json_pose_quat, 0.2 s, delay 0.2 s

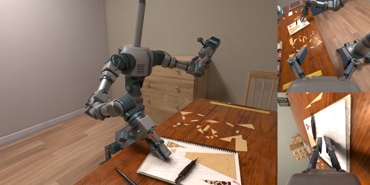R 667 -531 33, 79 6 -61, -61 -5 -79, 10. L 468 88 253, -11 -84 -53, -93 27 -23, 96. Camera 959 -952 395, -66 70 -28, 73 68 -3
{"right": {"position": [0.667, -0.531, 0.033], "rotation": [0.323, -0.659, 0.610, -0.299], "gripper": 0.010}, "left": {"position": [0.468, 0.088, 0.253], "rotation": [0.316, 0.481, -0.732, 0.365], "gripper": 0.096}}

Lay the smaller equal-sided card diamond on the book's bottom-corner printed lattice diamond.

{"right": {"position": [0.664, -0.531, 0.034], "rotation": [0.322, -0.659, 0.610, -0.300]}, "left": {"rotation": [0.315, 0.480, -0.732, 0.366]}}
